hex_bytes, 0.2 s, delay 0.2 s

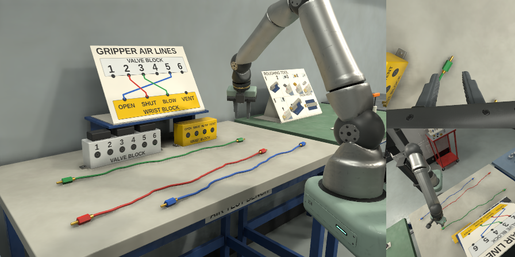R 201 259 1286, 10 94 31, 95 0 -31, 36. Base. Camera 1262, 0 24 97, 100 0 0

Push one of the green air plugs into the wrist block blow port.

7D07C48AB770848997AB3800800800
